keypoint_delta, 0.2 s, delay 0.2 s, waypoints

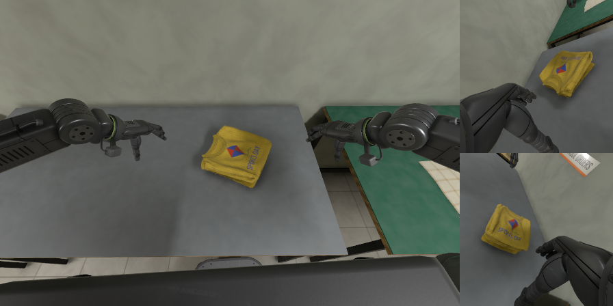R 274 425 314, 5 100 8, -65 -3 76, 81, tips 12 -9 104, 18 86 105, 3 89 105, -11 89 102, -23 87 86. L -238 432 323, 0 100 0, -60 0 -80, 81, tips 13 10 103, 18 -88 104, 3 -90 105, -11 -90 102, -24 -88 86. Base. Head -3 55. Camera 685, 0 82 57, 100 0 0

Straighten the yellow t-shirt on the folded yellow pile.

R529499456498500496500501498t500499499i500503499m500502500r500502501l500501499 L482492509501501504498501495t500500500i500499500m500500500r500499500l500500500 B500500500
